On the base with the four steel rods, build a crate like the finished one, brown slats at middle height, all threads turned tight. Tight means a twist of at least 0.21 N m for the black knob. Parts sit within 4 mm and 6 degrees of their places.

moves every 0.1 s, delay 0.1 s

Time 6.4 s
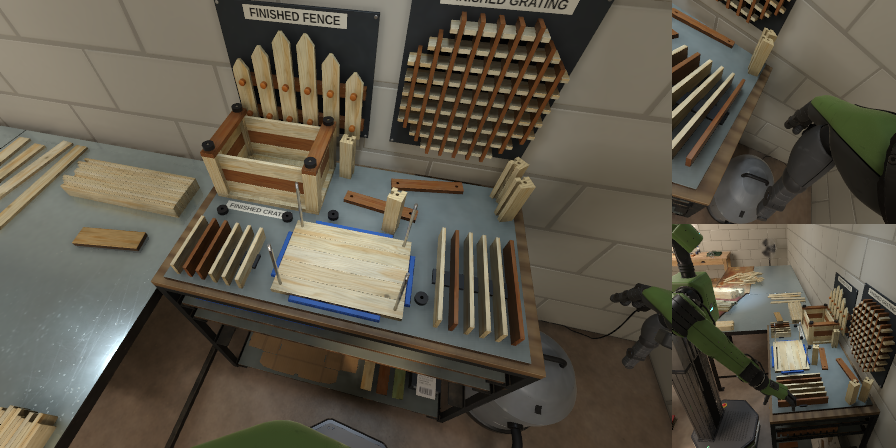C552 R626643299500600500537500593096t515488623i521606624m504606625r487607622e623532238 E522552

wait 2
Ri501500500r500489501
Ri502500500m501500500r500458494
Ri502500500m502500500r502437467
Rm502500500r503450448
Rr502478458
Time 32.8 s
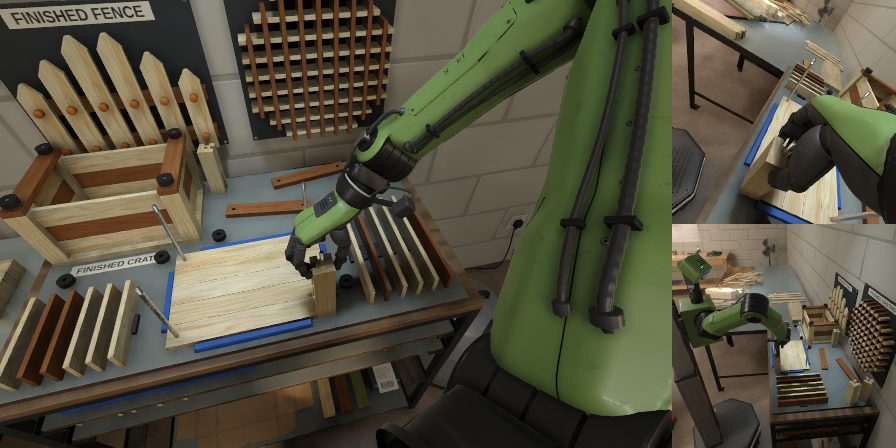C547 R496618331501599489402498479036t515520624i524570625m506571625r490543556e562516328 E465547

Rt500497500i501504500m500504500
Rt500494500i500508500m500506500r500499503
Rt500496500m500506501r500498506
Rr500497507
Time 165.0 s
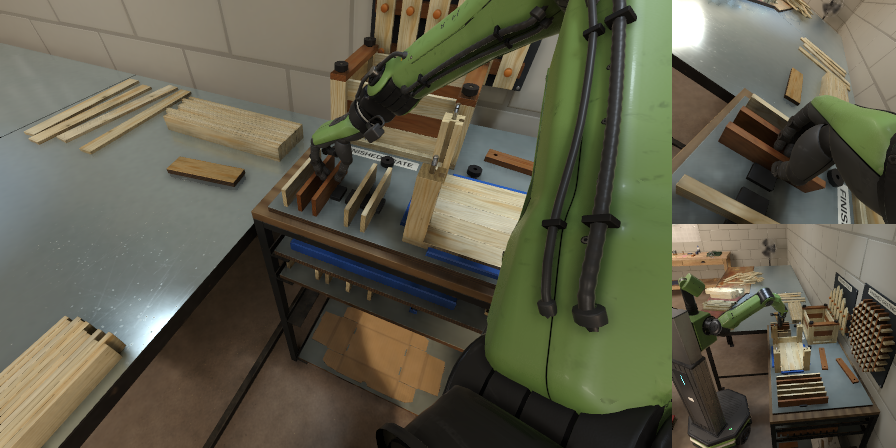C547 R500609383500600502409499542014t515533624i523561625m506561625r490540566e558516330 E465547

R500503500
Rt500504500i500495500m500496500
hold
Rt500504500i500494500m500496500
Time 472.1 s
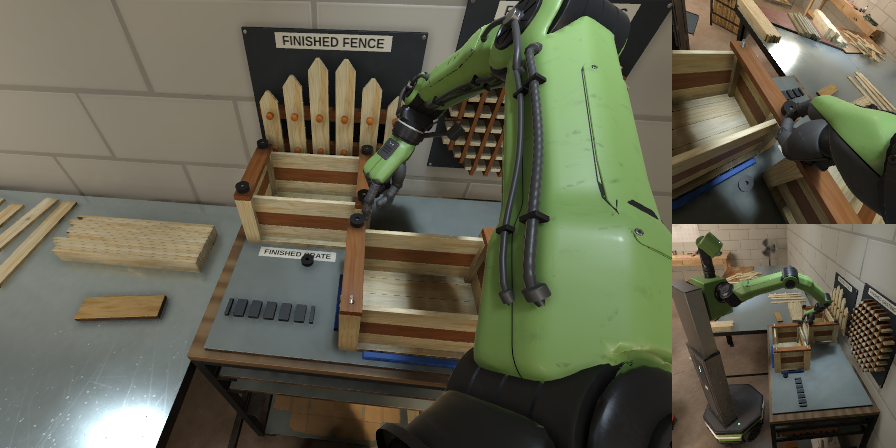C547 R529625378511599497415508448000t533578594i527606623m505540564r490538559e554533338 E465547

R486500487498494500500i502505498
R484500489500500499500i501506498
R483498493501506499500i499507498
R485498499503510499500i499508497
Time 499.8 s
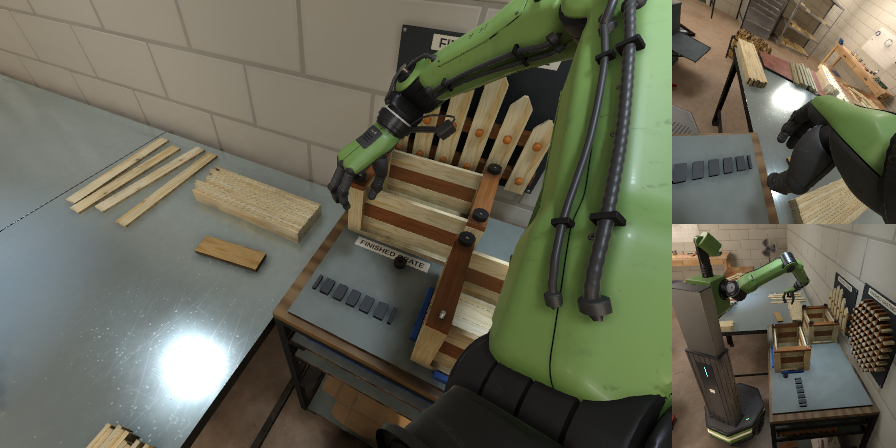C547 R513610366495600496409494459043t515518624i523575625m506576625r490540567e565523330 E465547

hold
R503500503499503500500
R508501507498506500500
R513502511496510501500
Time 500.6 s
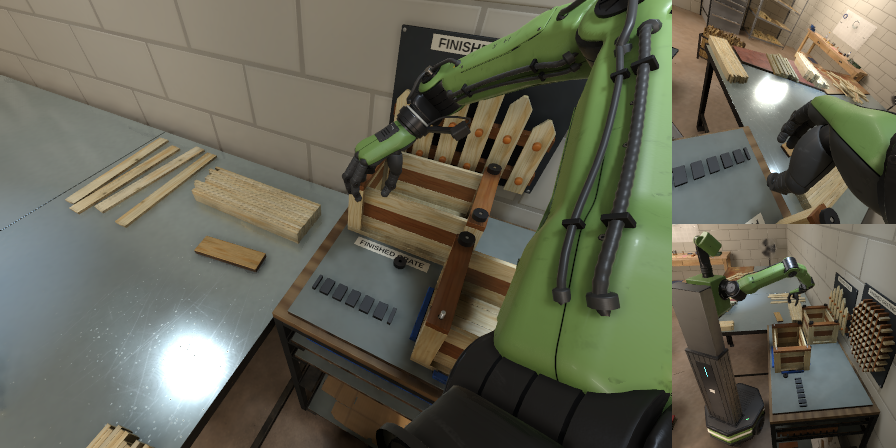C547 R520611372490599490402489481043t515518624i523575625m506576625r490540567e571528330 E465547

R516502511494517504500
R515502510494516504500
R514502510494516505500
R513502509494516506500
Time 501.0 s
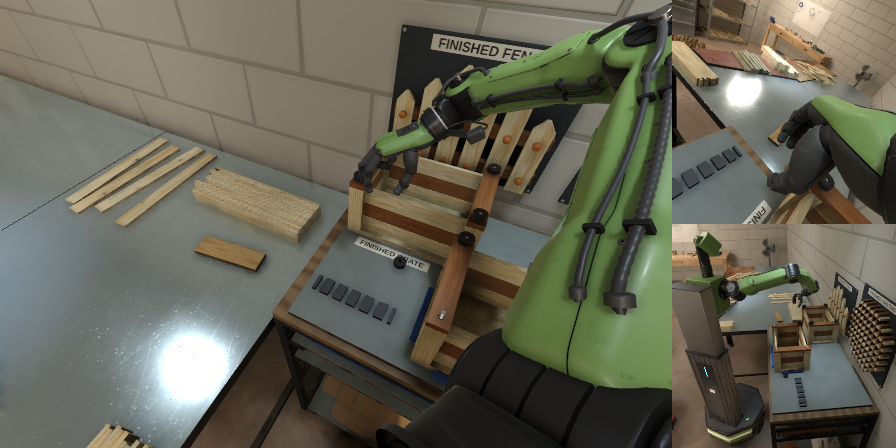C547 R527612377479596484402481510043t515518624i523575625m506576625r490540567e582536326 E465547

R513502509494516506500
R514502510494516506500
R514502510494516507500
R516502511494515507500
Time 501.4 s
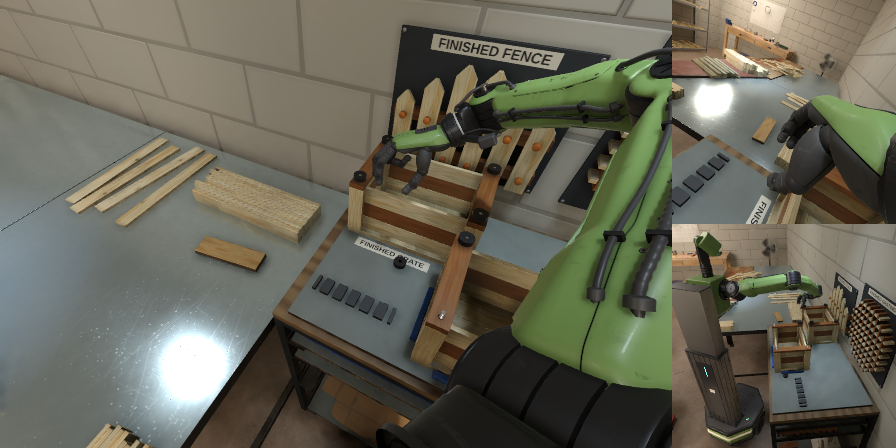C547 R533613381466592481410474535043t515518624i523575625m506576625r490540567e589544323 E465547

R518503512495515507500
R523504514495516507500
R529505515495516506500
R538506516496515504500
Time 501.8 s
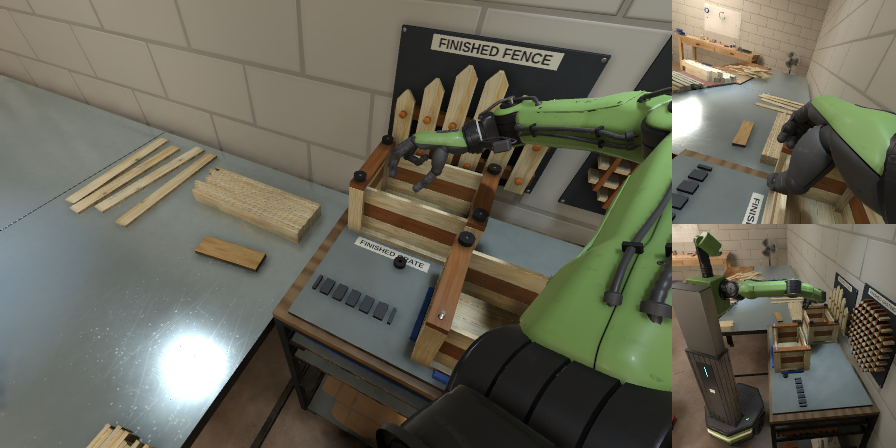C547 R541614386454587483422469554043t515518624i523575625m506576625r490540567e594550320 E465547

R545507516497515503500
R550506514499513501500
R552505510500510498500
R551504506501508496500
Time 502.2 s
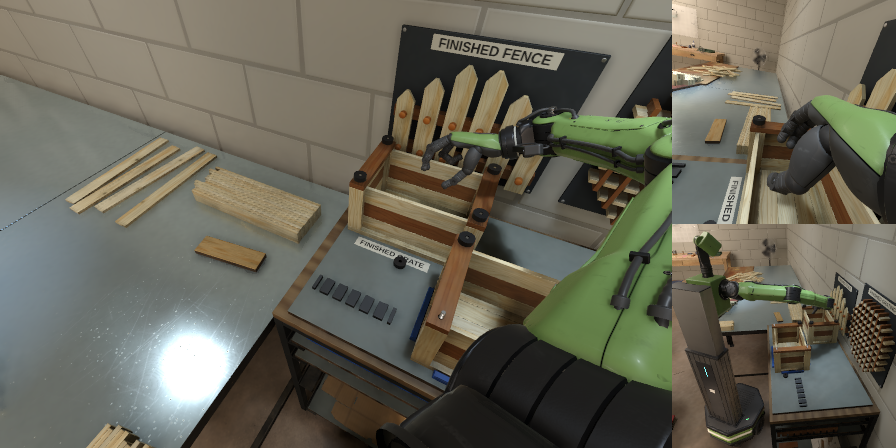C547 R563617393448585491437469571043t515518624i523575625m506576625r490540567e598558316 E465547

R551504503501507495500
R551503499501506494500
R551501495501505493500
R550502491500504492500
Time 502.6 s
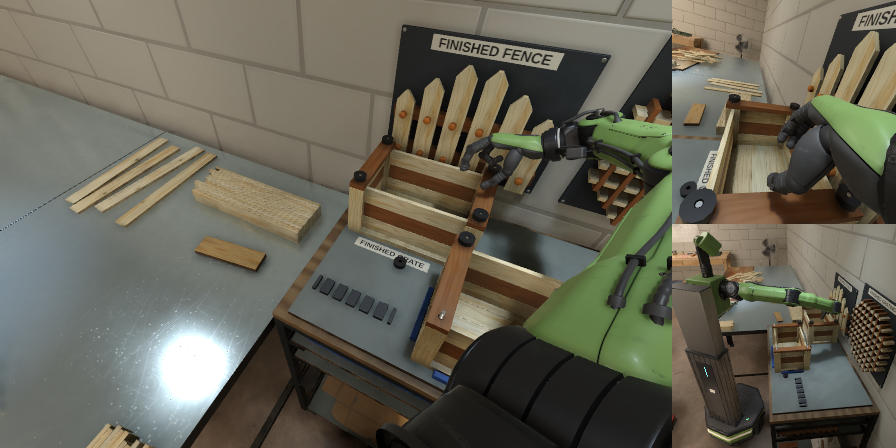C547 R586618393455589497441473576043t515518624i523575625m506576625r490540567e599561315 E465547

R549504486498504492500
R542511479495503493500
R533520473492503495500
R518531470489503498500
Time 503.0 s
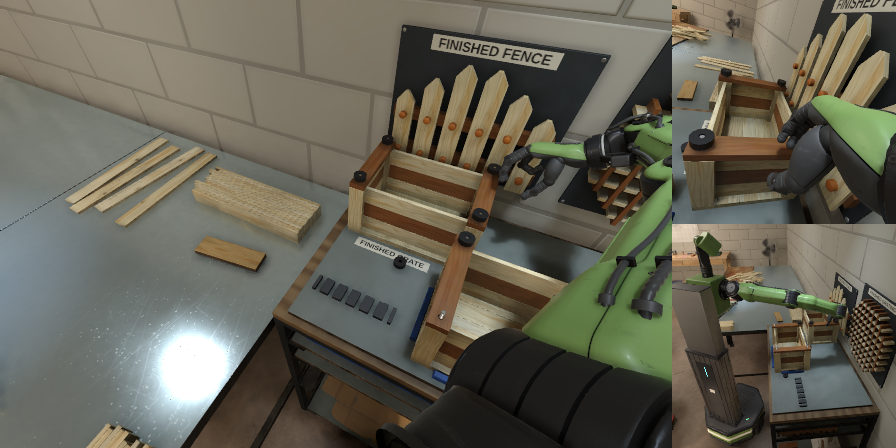C547 R604623385463593494443483581043t515518624i523575625m506576625r490540567e600564313 E465547

R505538470487503500500
R494542470486502502500
R487542471487503503500
R483542473489503503500
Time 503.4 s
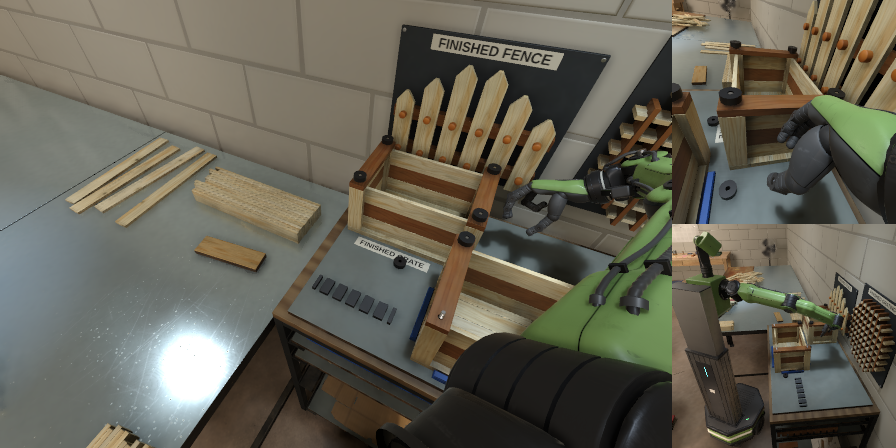C547 R603640371460589478447498585043t515518624i523575625m506576625r490540567e602568309 E465547

R482540476492503502500
R483536480495503500500
R486530486498502499500
R489522491500502498500
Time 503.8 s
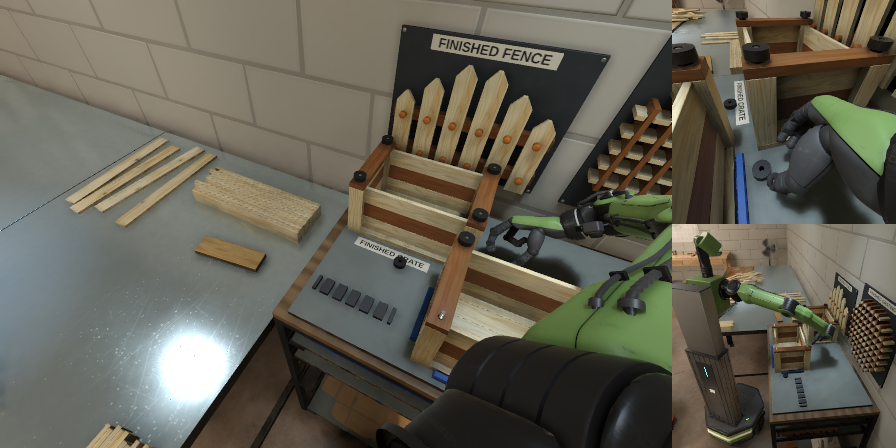C547 R596656363458586472451504587043t515518624i523575625m506576625r490540567e605571305 E465547

R493515495
R495510498501501499500
R497507499501501499500
R498503499
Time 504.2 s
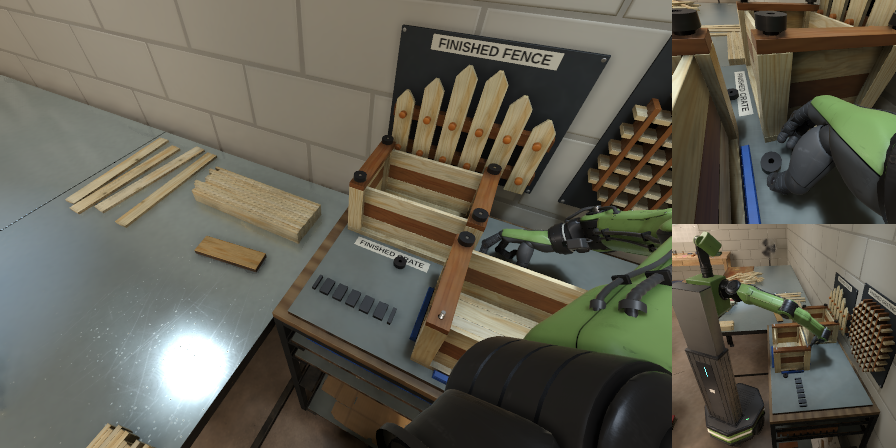C547 R594661361459587474452504588043t515518624i523575625m506576625r490540567e605572304 E465547

hold
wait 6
R498502500501500499500
R496505500502500499500
R495507499502500499500
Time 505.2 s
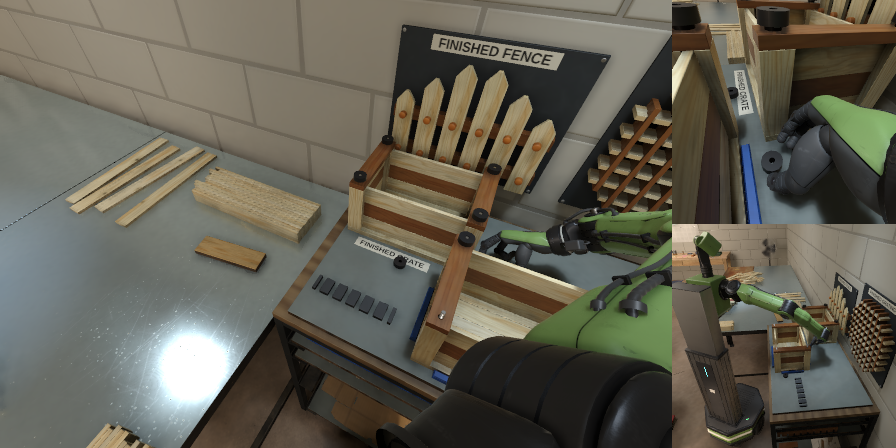C547 R593662361460588474452504588043t515518624i523575625m506576625r490540567e606573303 E465547

R496507499502500499500
R497507498502501499500
R497508498501501499500
R496507498501500498500
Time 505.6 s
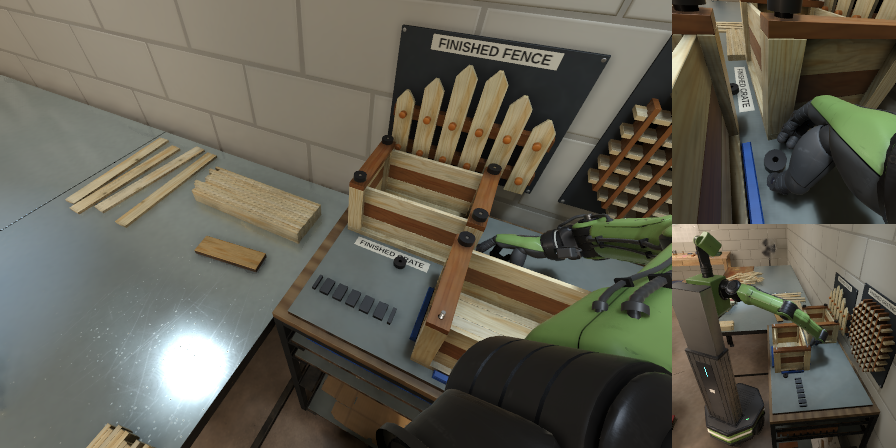C547 R592665361461589477453502588043t515518624i523575625m506576625r490540567e606574302 E465547

R497506498501500498500
R498504499
hold
R500501499
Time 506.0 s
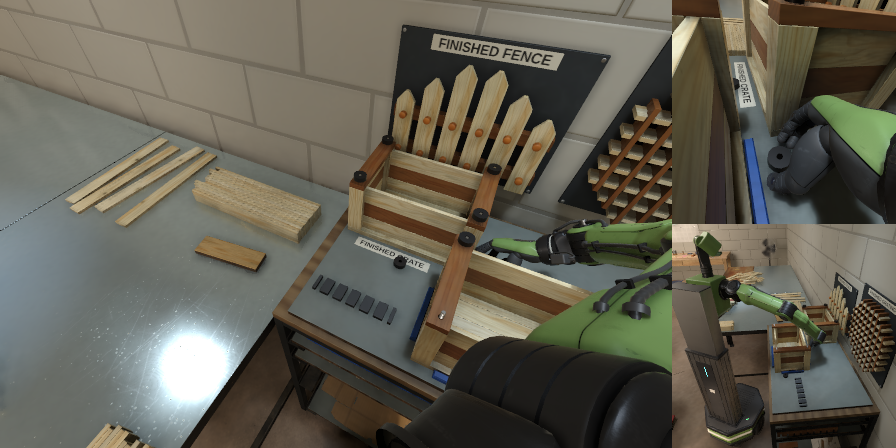C547 R591667360463590478453502588042t515518624i523575625m507575624r490540567e607574302 E465547

Rt500504500i500496500m500497501
Rt500505500m500496501
Ri500496500
Rt500504500i500496500m499495500
Rt500504500i500496500m499495500
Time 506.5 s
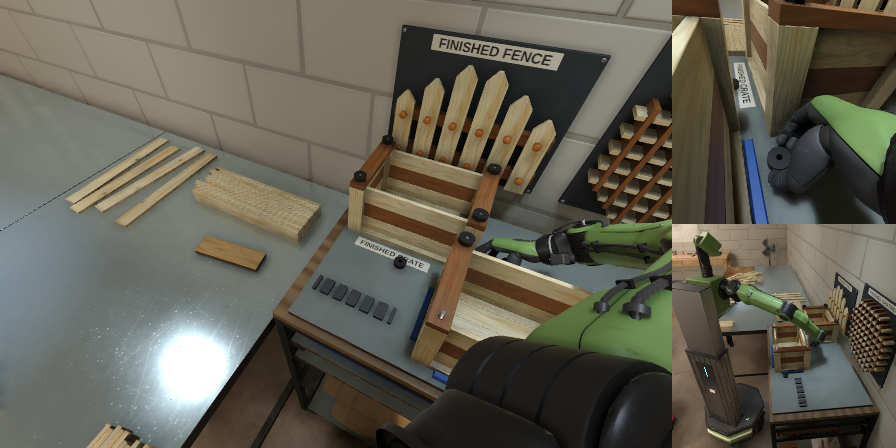C547 R591667360463590479453502588035t515522624i523571625m507573625r490540567e607574302 E465547

Ri500496500m499495500
Rt500504500i500496500m500495500
Rt500504500i500496500
Rt500499500i500501500m500496500
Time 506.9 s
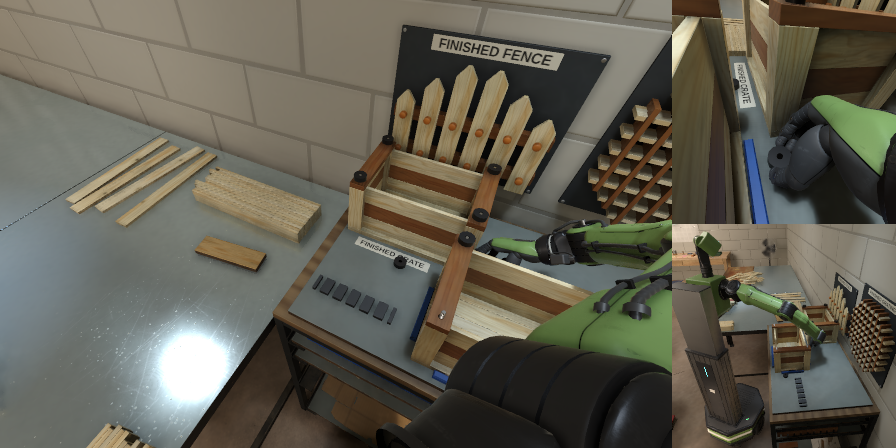C547 R591667360463590479453502588027t515526624i524567625m507568625r490540567e607574302 E465547

Ri500501500m500496500
R500501499500500500500m499496501
Rm499495500
Rm500495500
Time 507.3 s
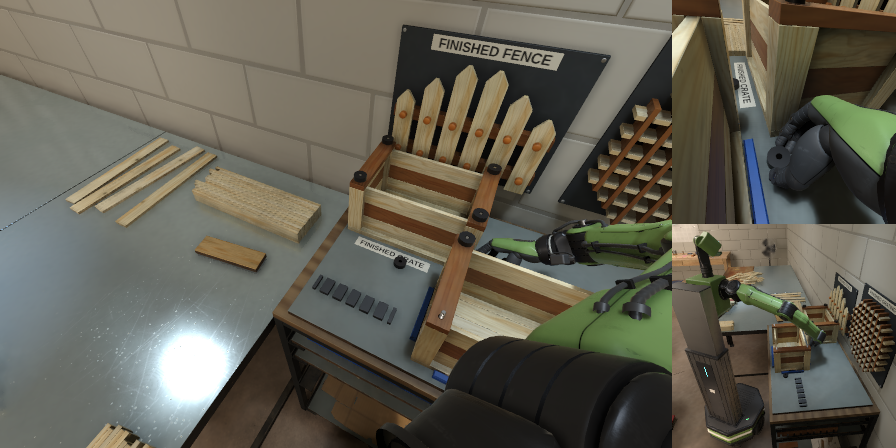C547 R591667361463590479453501588028t515524624i524568626m507565625r490540567e607574302 E465547

Rm500495500
Rt500504500i500498500m500499500r500500499
Rt500510498i500496499m499498499r500500498
Rt501514497i499494498m499496498r500500497
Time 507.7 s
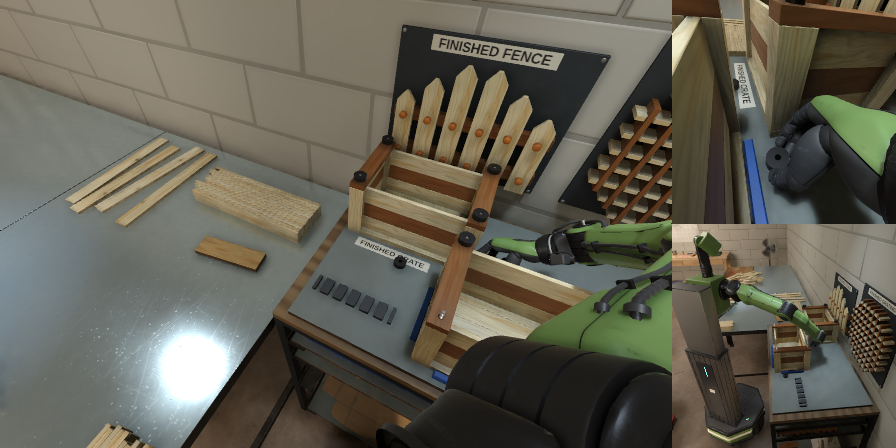C547 R591667361463590479453501588026t515524625i524567626m507563625r490540566e607574302 E465547

Rt501513497i499494499m499494498r500500497
Rt501512497i499494499m500493498r500500497
Rr500500497
Ri499493498r500500497
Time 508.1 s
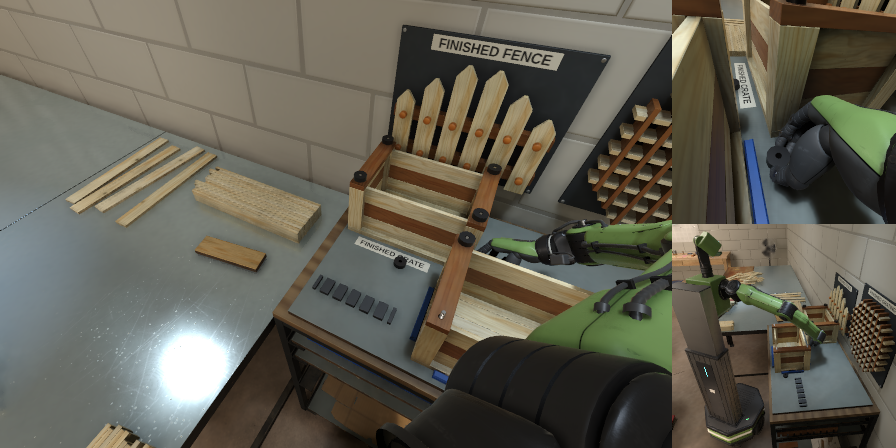C547 R591667360463590479453501588023t515527624i523566625m506563625r490541562e607574302 E465547

Rr500500497
hold
Rr500501497
R501498499498500501500
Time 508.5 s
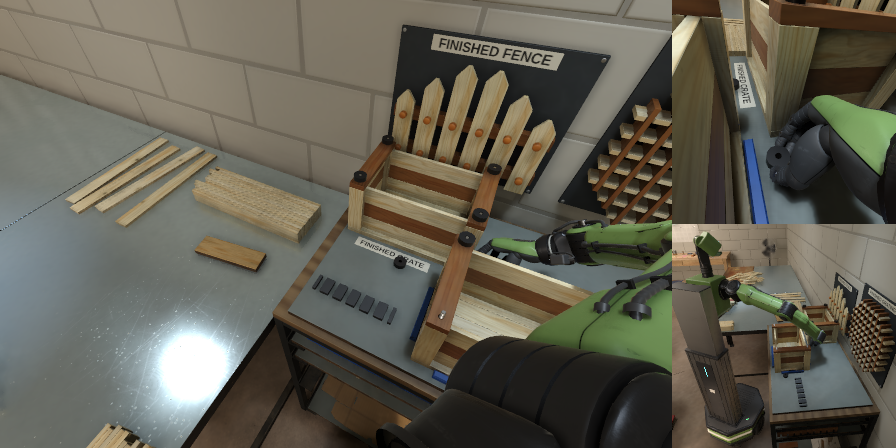C547 R591667360463590479453501588023t515527624i523566625m507563625r490541558e607574302 E465547

R502494499497500502500
R503490501497499502500t501510498i500495499m499495498r500501499
R504488502497499502500t501508498i500496499m499496498
R507486501497499502500r500501499
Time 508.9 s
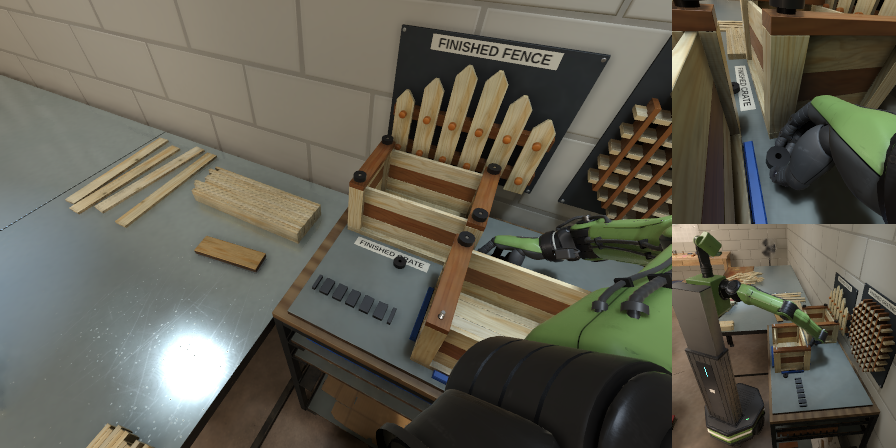C547 R592663360460588475452504588023t515526624i524566625m506563625r490542556e606573303 E465547

R510485500497499503500r500501499
R511485500498499503500
R510487500498499502500
R506492500
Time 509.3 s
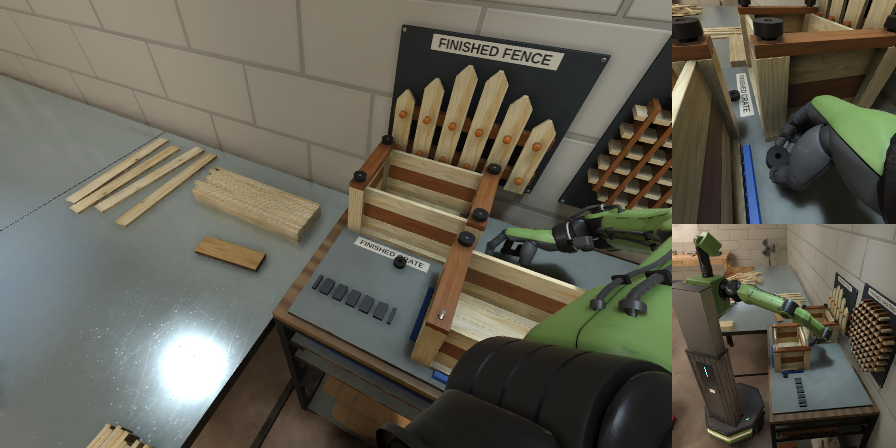C547 R596658360458586472451505587023t515526624i524566625m506562625r490543556e605572304 E465547

hold
hold
hold
R500492500499499502500
R500484501498498503500
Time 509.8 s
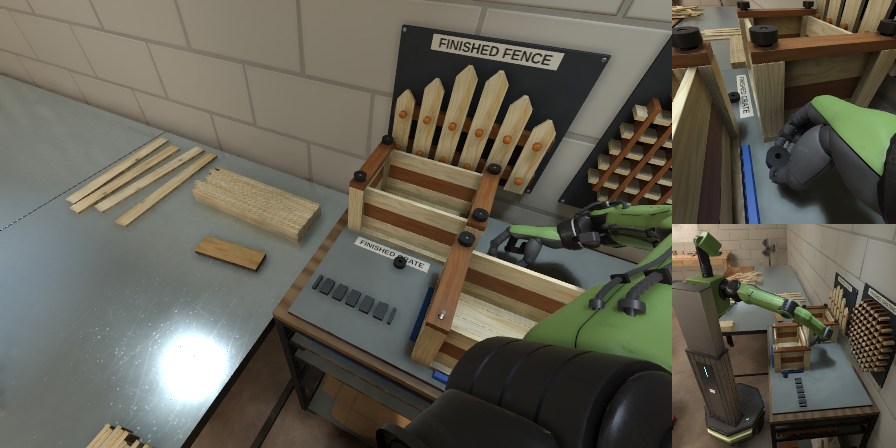C547 R597656360457586470451505587023t515526624i524566625m506562625r490543556e605572305 E465547

R500476502496496504500
R500471502496495505500
R500473501496496505500
R500480500497497504500
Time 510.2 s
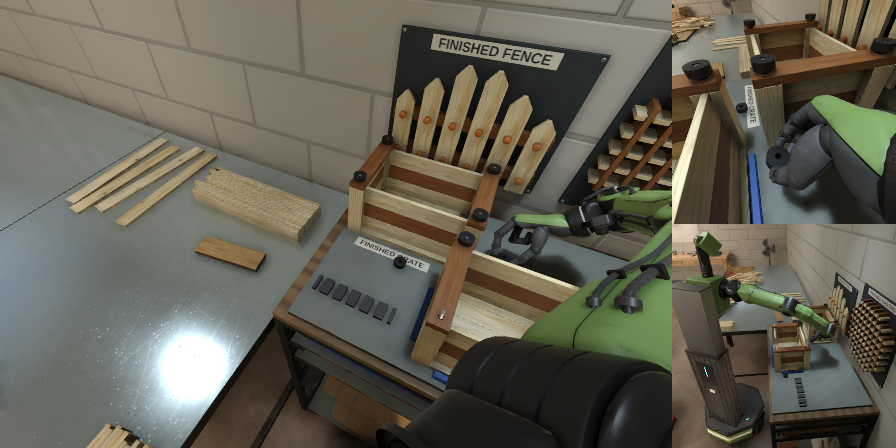C547 R597647361455582465446506584023t515526624i524566625m506562625r490543556e604569307 E465547

R500489499
hold
hold
hold
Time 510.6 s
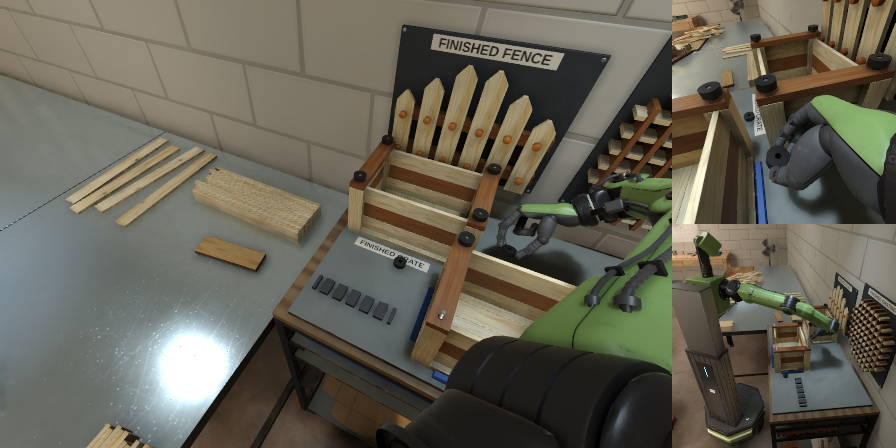C547 R597642361453579461443507582023t515526624i524566625m506562625r490543556e603568308 E465547

Rt500508498m501497499
hold
R499501499
hold
hold
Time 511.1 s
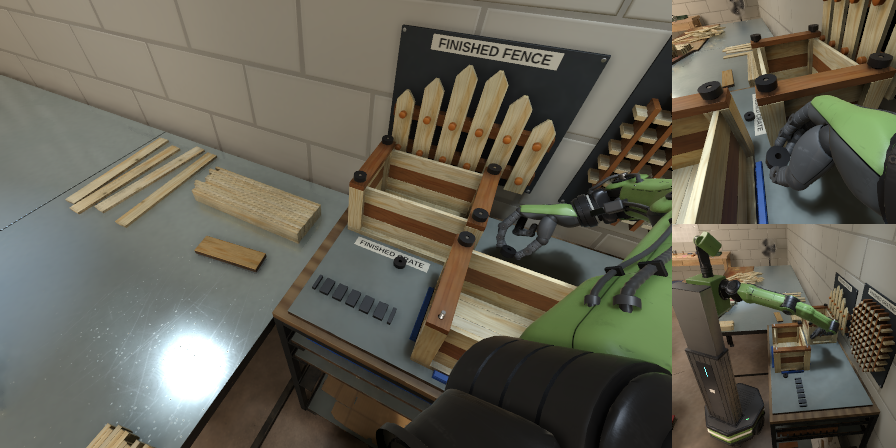C547 R597642361453579461443507582023t515526624i524566625m507563625r490543556e603569308 E465547

hold
R500497500
R500492500e500493500
R500485499e500486500
R499478499e500480500
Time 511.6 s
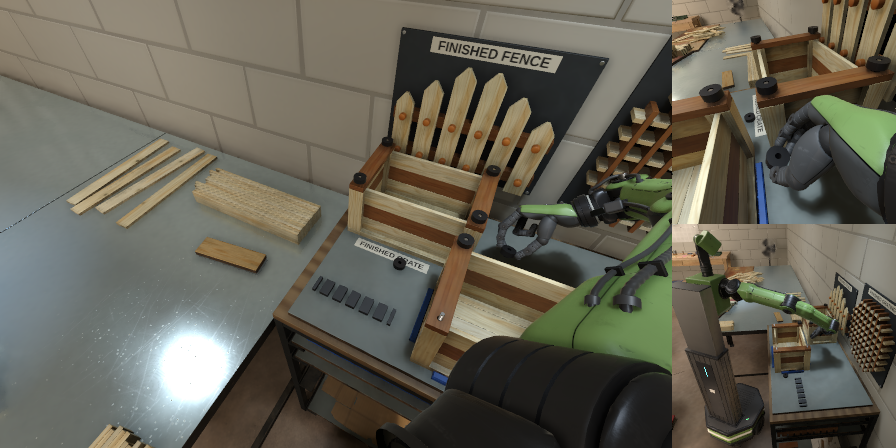C547 R597642361453579461444507582023t515526624i524566625m507563625r490543556e603568308 E465547

R499473499e500476501
R499471499e499476501
R499473499e499477501
R499476499e500478500
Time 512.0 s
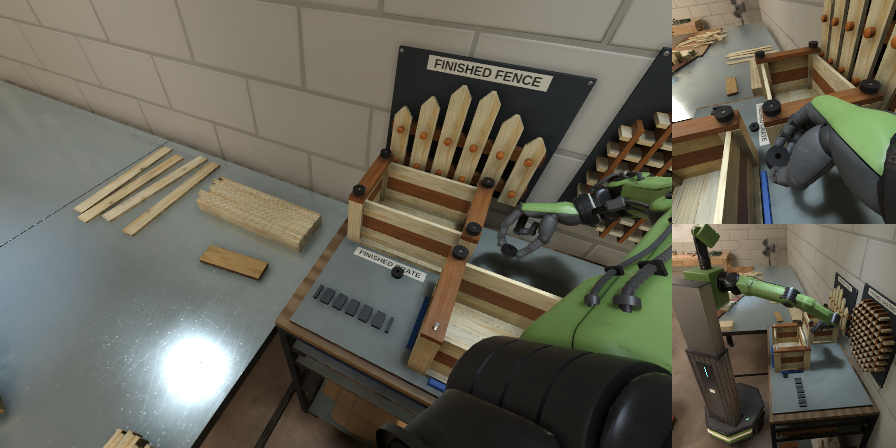C547 R597641361452579460443507582023t515526624i524566625m507563625r490543556e603568309 E465547

R499476499e500478500
R499476499e500478500
R499476499e500478500
R499479499e500478499
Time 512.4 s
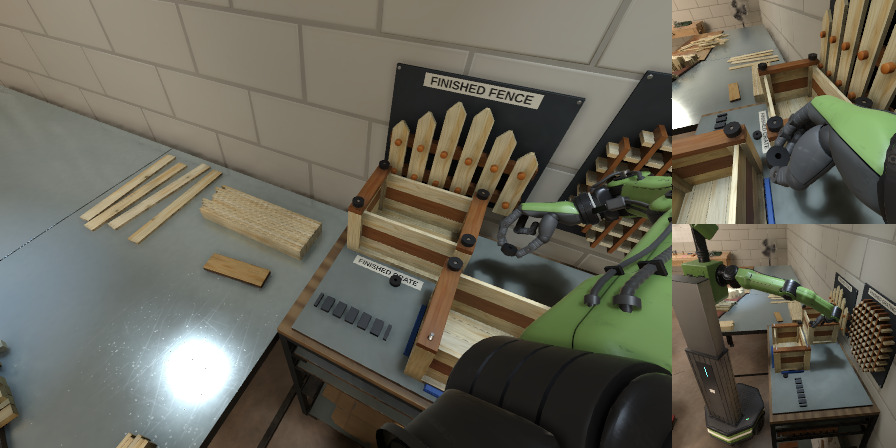C547 R597641361452579461443507582023t515526624i524566625m507563625r490543556e603568309 E465547

R499486499e501482498
hold
R500499499
hold
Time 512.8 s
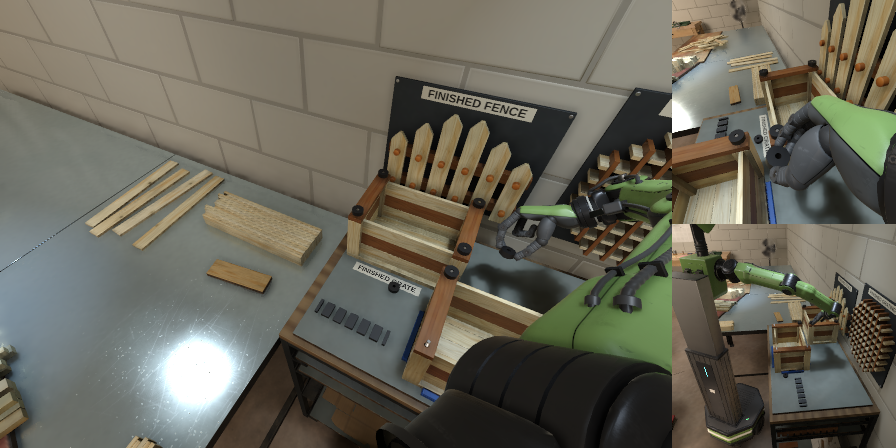C547 R597642361453579461444507582023t515526624i524566625m507563625r490543556e603569308 E465547

hold
hold
hold
B498500494
B495500483
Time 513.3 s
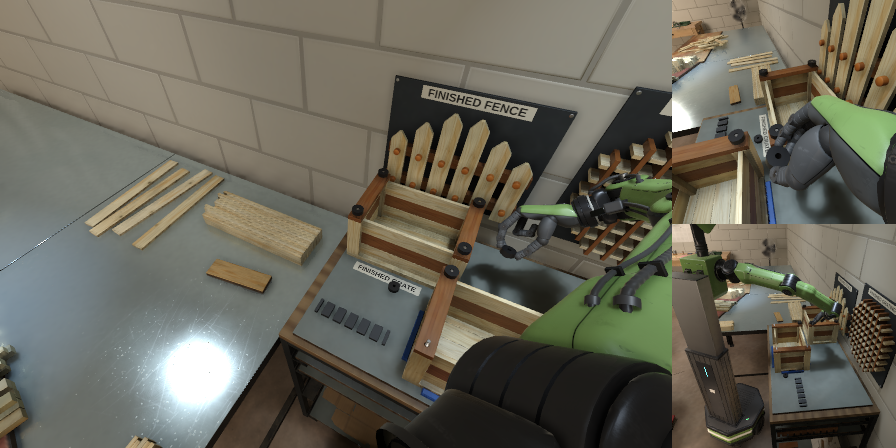C547 R597642361453579461444507582023t515526624i524566625m507563625r490543556e604568308 E465547

B492500469
R503499497 B489500456
B486501446
R501500498500501501500 B484501437
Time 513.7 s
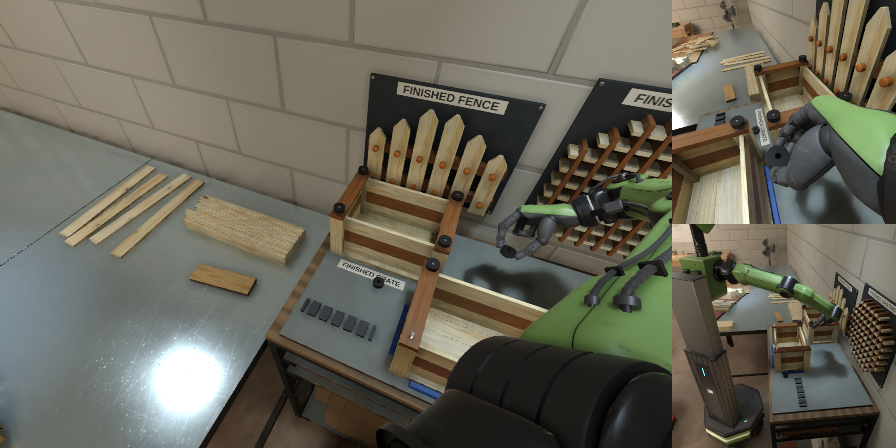C547 R597642361453579461443507582023t515526624i524566625m507563625r490543556e606568305 E465547

R501500498 B482501432
R500499499500500500500 B481501427
Rt501508498 B480502423
R500499499 B480502422
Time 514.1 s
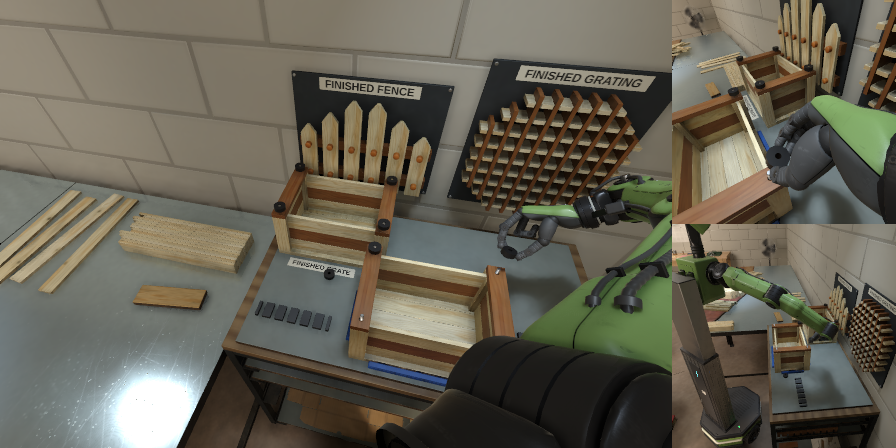C547 R597642360452579461444507583023t515526624i524566625m507563625r490543556e603569308 E465547

B480502424
B481501429
B483501435
B485501442
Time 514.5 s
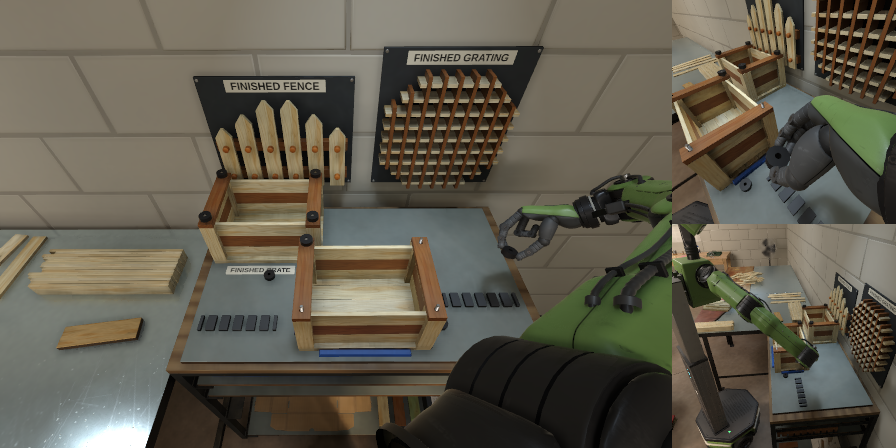C547 R597642361452579461444506583023t515526624i524566625m507563625r490543556e605569305 E465547

B487501450
R498500501 B490501462
B493501474
B497501487
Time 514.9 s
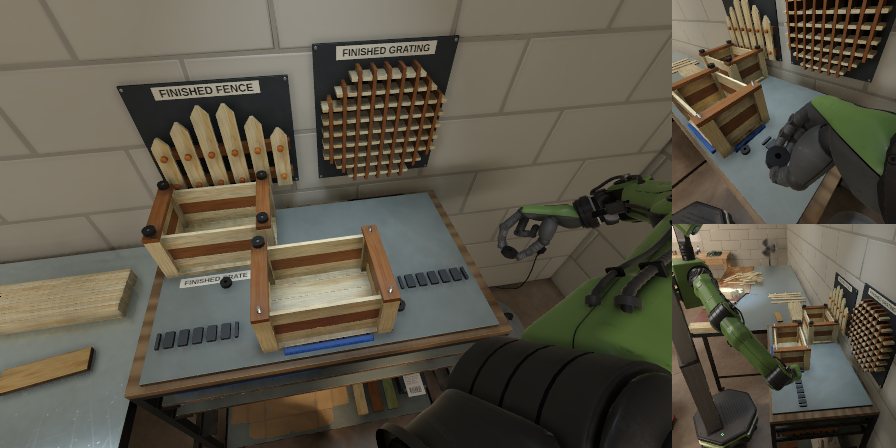C547 R597642361452579461444506583023t515526624i524566625m507563625r490543556e603569308 E465547

R496499502
hold
hold
hold
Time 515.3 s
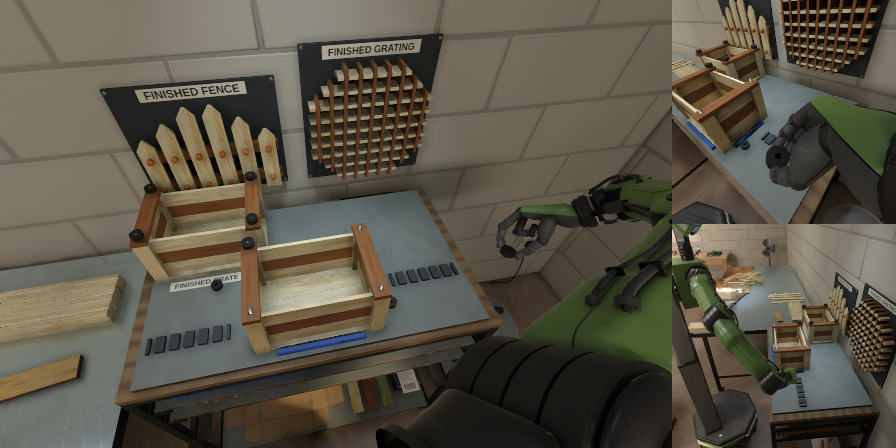C547 R597642361452579461444507582023t515526624i524566625m507563625r490543556e603569308 E465547

hold
hold
Rt502508499i499495499
hold
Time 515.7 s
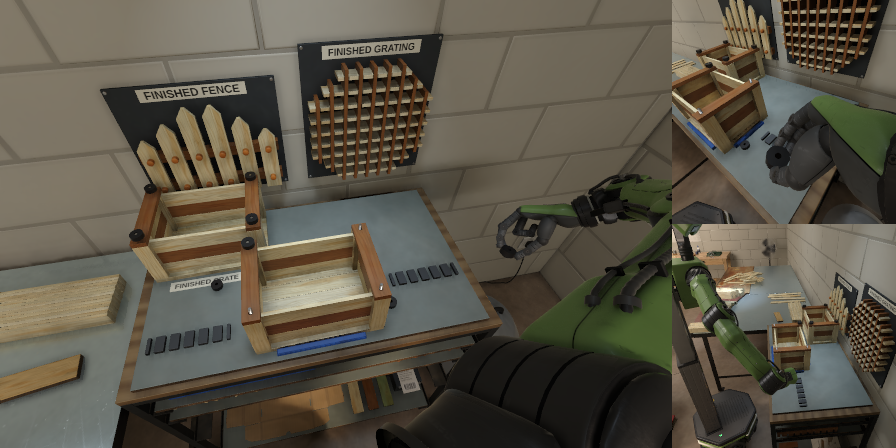C547 R597642361452579461444507582023t515526624i524566625m507563625r490543556e603569308 E465547

R500500500
B500500500
R498503502502501500500
R496509507504504499500
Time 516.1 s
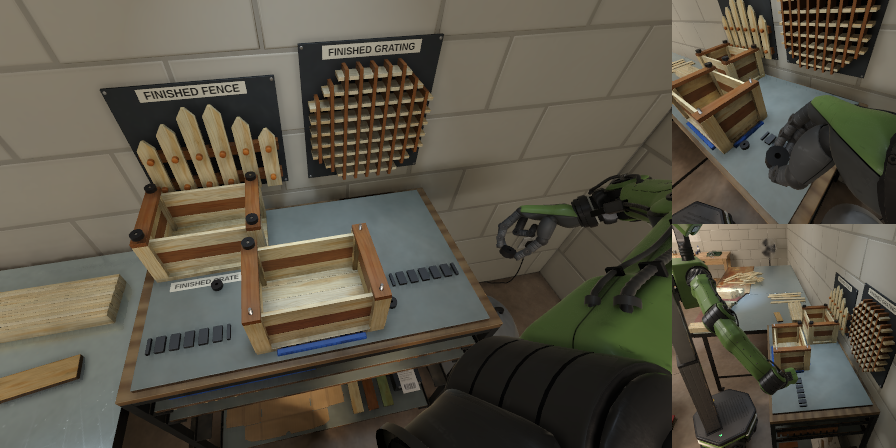C547 R597642361452579461444506583023t516526624i524566625m507562625r490543556e603569308 E465547

R493515513506507499500
R491519517509509499500
R489522521511511498500
R487524524511513498500t500510497i499494498m499497499
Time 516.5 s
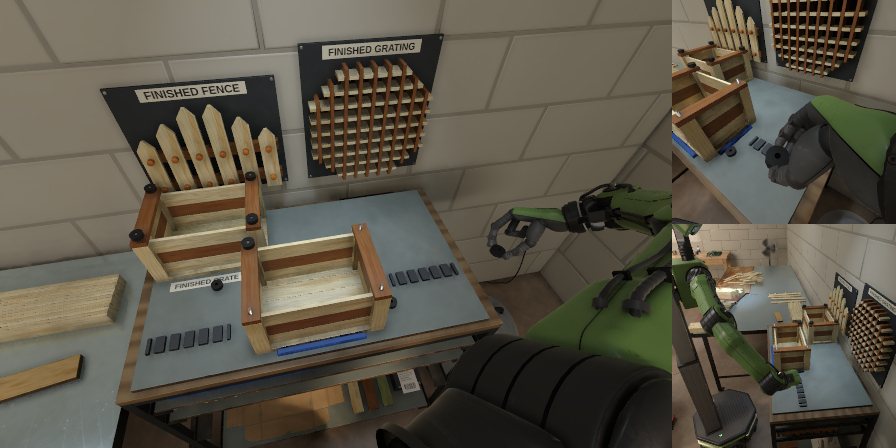C547 R594649367450583475453498588023t516526624i524566625m507562625r490543556e605573305 E465547

R484524526511515498500t500511497m499496499
R482522527511515498500t500512497i499493498
R480519527510515498500m500495499
R479517526509516498500
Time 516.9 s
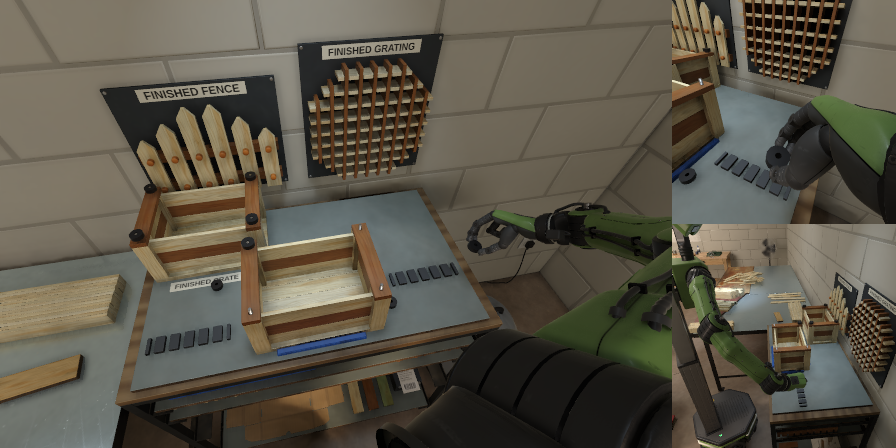C547 R586659379450586499473485595023t515527624i524566625m506563625r490543556e605581301 E465547

R479514525509516498500
R478511524508515498500
R476508523506515499500
R475505521505516499500
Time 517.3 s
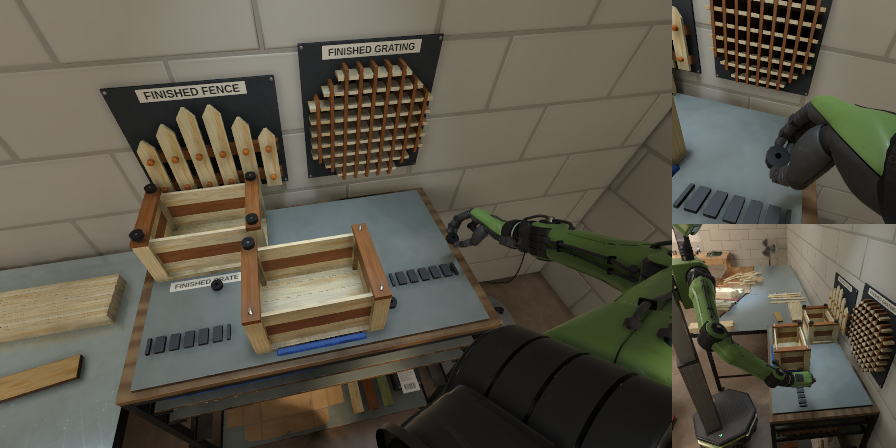C547 R577664390454586520494474596022t515527624i524566625m506562626r490543556e603590298 E465547

R474502519505516499500
R473500517504515499500t501511498m500496498
R473498515502515500500t501509498i499494498
R472495513501515500500t501508499i499495499m500497499
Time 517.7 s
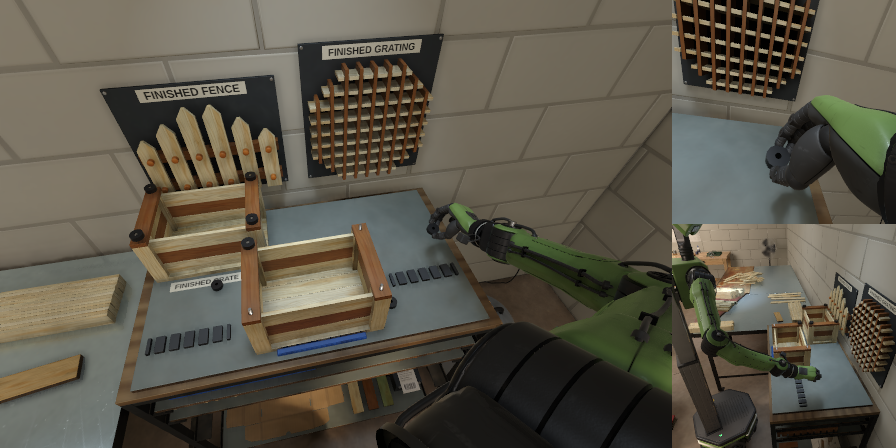C547 R566665399461585535515469594023t515526624i524566625m506562625r490543556e599599297 E465547

R472493511500514500500t501508498
R472491508500513500500t501509498
R471488506499513501500
R470486503498513501500t501508498
